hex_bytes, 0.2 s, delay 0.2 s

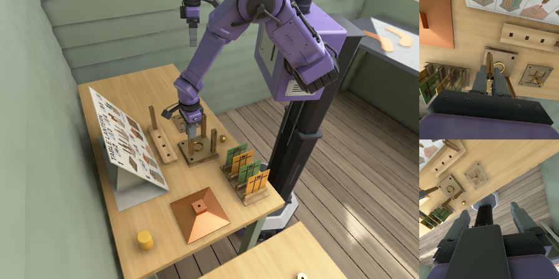R -57 416 974, 0 100 0, -9 0 100, 94. L -56 631 642, 0 100 0, -44 0 90, 17. Base. Camera 806, 2 72 69, 100 -2 0

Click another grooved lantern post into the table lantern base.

800800800800800800000801802876800800800FFD800800800
